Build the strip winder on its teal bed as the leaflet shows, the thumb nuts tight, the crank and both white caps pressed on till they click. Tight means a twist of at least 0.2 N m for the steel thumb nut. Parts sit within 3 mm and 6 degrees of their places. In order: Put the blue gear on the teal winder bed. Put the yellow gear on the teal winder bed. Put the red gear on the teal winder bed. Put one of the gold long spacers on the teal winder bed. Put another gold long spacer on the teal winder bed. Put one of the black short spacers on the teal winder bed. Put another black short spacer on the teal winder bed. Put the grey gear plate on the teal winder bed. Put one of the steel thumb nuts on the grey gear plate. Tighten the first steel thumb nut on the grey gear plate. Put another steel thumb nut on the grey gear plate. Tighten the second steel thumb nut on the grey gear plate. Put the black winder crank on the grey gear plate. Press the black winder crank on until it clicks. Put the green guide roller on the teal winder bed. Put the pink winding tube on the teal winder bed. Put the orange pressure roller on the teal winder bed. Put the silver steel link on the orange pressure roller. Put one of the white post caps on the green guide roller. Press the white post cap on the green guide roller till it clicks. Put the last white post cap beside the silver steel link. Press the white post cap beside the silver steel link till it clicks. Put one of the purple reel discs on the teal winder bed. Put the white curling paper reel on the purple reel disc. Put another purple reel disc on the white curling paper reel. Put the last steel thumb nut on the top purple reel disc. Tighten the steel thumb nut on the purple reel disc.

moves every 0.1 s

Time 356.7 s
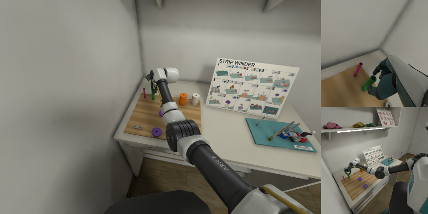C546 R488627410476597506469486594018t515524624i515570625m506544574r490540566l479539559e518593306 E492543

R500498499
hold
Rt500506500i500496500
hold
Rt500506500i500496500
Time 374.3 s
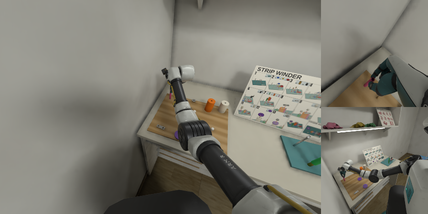C546 R518628411479598501504500600002t515534624i516556625m507544572r490540564l479539557e528595307 E492543

Rt501509498i501492498m500500497r500500497
Rm500500497r500500497l501500498
Rt501507498m500500497l501501498
R499496499m500500497r500500497l500501498
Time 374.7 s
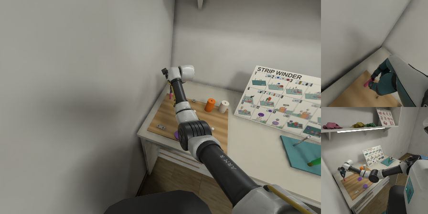C546 R518628411479598501504500600001t515534625i516556626m507544568r490540561l479540555e528595307 E492543

R499482499
R501467498t501508498m500500497r500501498l500501498
R509460496
R521463493
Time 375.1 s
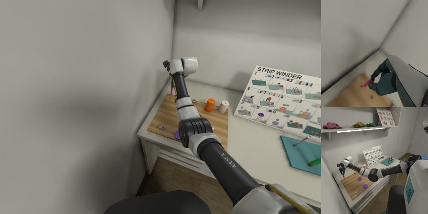C546 R520616410479598501504500600001t515534625i516556626m507544565r490541559l479541553e529593309 E492543

R536472489500499500500
R547482486
R552489484
R552488484500499500500
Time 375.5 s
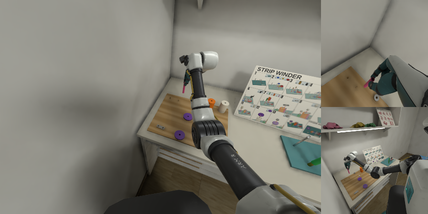C546 R540609405479598501503500600001t515534625i516556626m507544565r490541559l479541553e541596309 E492543

R551489484
R551489484
R552489484
R551488485500499500500
